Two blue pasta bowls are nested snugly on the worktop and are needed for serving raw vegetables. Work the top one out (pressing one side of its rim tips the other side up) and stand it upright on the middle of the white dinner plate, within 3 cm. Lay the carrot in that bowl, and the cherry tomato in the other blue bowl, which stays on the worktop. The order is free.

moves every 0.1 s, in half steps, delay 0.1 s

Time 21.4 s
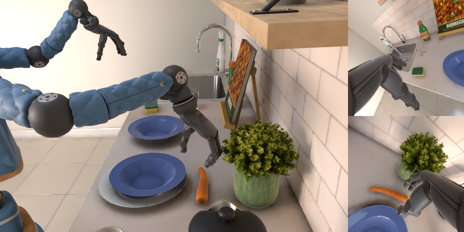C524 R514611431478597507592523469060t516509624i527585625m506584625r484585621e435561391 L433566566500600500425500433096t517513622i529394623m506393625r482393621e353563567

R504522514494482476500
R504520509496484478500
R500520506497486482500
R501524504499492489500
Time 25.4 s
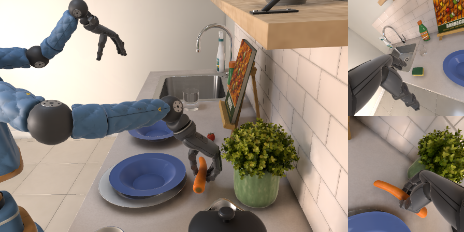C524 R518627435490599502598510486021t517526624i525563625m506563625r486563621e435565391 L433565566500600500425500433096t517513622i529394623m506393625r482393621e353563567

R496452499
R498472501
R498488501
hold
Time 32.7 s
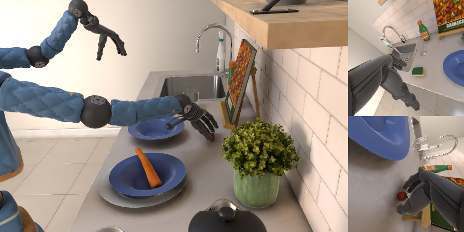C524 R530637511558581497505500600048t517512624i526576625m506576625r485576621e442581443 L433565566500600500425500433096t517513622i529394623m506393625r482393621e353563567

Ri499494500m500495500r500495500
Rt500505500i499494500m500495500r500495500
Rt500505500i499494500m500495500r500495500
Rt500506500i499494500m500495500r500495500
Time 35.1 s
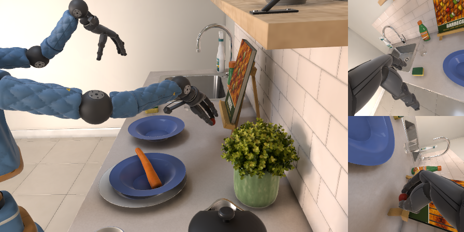C524 R530620510559581497505500600021t517524624i525561625m506562625r487555621e445575438 L433565566500600500425500433096t517513622i529394623m506393625r482393621e353563567

R496492499
hold
hold
R481476503
R462456510
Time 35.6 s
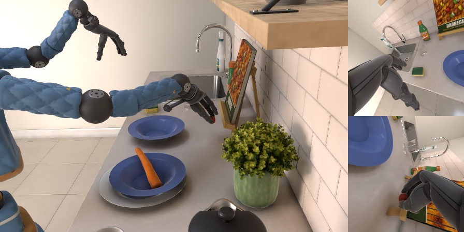C524 R530619510558581497505500600021t517524624i525561625m506562625r487555621e445574437 L433566567500600500425500433096t517513622i529394623m506393625r482393621e353563567

R437454516
R415466522
R404482525t502508498e497498466
R401498526e498500477
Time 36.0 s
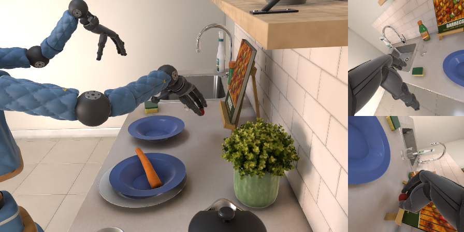C524 R517611513559581497505500600021t517524624i525561625m506562625r487555621e445573428 L433565566500600500425500433096t517513622i529394623m506393625r482393621e353563567

R403512529e496512486
R405522527
R407532526
R412544523
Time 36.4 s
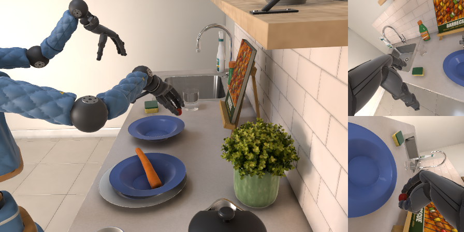C524 R496613519559581497505500600021t517524624i525561625m506562625r487555621e444575423 L433566567500600500425500433096t517513622i529394623m506393625r482393621e353563567

R426552521
R439558516
R457556513
R471550506
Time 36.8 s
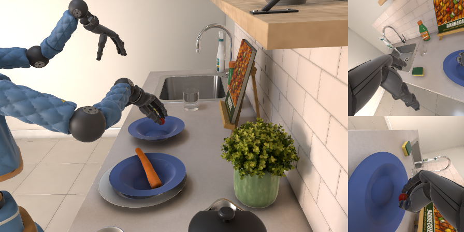C524 R478627524559581497505500600021t517524624i525561625m506562625r487555621e441584425 L433565567500600500425500433096t517513622i529394623m506393625r482393621e353563567

R484540504
R491530502
R496514501
hold
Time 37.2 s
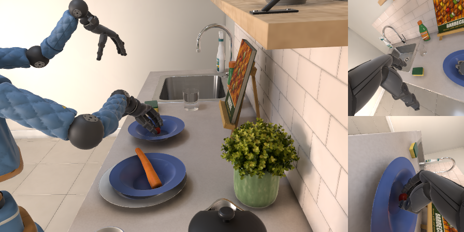C524 R476635524559581497505500600021t517524624i525561625m506562625r487555621e439587425 L433565567500600500425500433096t517513622i529394623m506393625r482393621e353563567

hold
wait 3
R500498500
hold
R498496499
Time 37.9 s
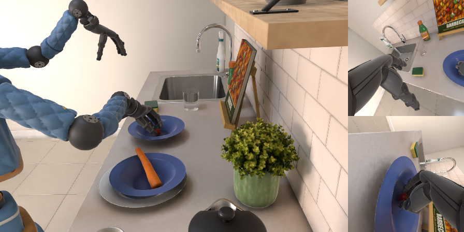C524 R476636524558581497505500600021t517524624i525561625m506562625r487555621e439588425 L433566567500600500425500433096t517513622i529394623m506393625r482393621e353563567

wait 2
Rt500504499i500497499m500498499
R498492499t501500500i500499500m500499500
R498482499t500499500i500501500m500501500r500501500
R496470499t500499500i500502500m500502500r500502500
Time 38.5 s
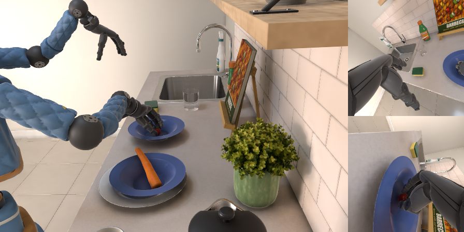C524 R476634524558581497505500600023t518523624i525562626m506563625r487555621e440587425 L433566567500600500425500433096t517513622i529394623m506393625r482393621e353563567

R493446496t500498500i500503500m500503500r500503500
R490424493t500497500i500503500m500504500r500504500
R485412485t500493500i501511500m500510500r499509499
R480410476t500489500i502516499m500514500r498520500e512458480
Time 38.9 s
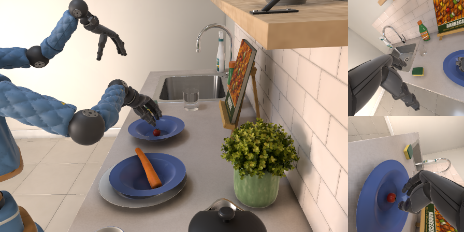C524 R475622523559581497505500600029t517521624i525565625m506566625r486559621e441583424 L433565567500600500425500433096t517513622i529394623m506393625r482393621e353563567

R469416462i501515499m500513500e509458469
R460428451t499495500e503464459
R454448443t499500500i500503500r499507500
R451464438
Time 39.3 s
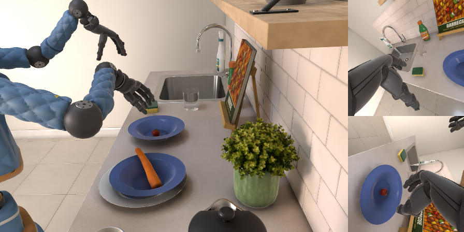C524 R468605514559581497505500600053t517511624i527581625m506580625r485578621e443574416 L433566567500600500425500433096t517513622i529394623m506393625r482393621e353563567

R452482441t500501500
R458494449
R466502459
R475504472
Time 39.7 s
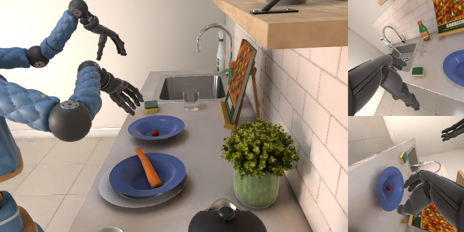C524 R459602501559581497505500600053t517512624i527581625m506581625r484581621e440570403 L433565566500600500425500433096t517513622i529394623m506393625r482393621e353563567

R485502485
hold
R496498499
hold
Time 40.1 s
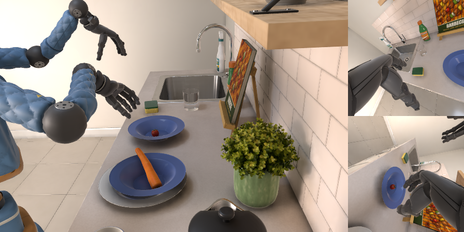C524 R457603498559581497505500600053t517512624i527581625m506581625r484581621e438569399 L433566567500600500425500433096t517513622i529394623m506393625r482393621e353563567

hold
hold
hold
hold
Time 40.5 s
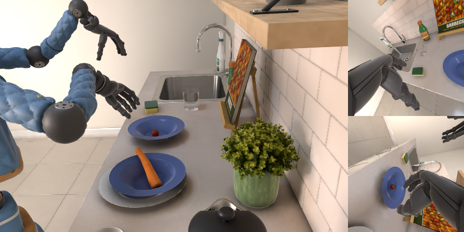C524 R457603498558581497505500600053t517512624i527581625m506581625r484581621e438569399 L433566566500600500425500433096t517513622i529394623m506393625r482393621e353563567

hold
hold
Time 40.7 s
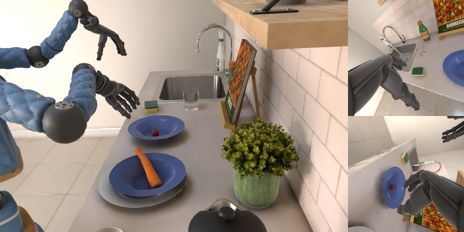C524 R457603498558581497505500600053t517512624i527581625m506581625r484581621e438569399 L433566566500600500425500433096t517513622i529394623m506393625r482393621e353563567

hold
hold
R496498501
done
